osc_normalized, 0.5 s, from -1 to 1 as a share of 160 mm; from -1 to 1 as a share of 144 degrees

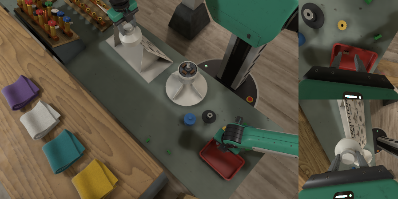R 446 -312 362, -1 1 -100, -100 8 1, 51. L 466 285 62, -1 0 -100, -10 99 0, 42. Camera 757 266 1076, -19 -35 -92, -72 68 -11

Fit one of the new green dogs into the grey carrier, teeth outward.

[-0.001, 0.003, 0.001, 0.000, 0.000, 0.000, 0.25, -0.415, 0.437, 0.015, 0.000, -0.001, 0.252, 0.24]
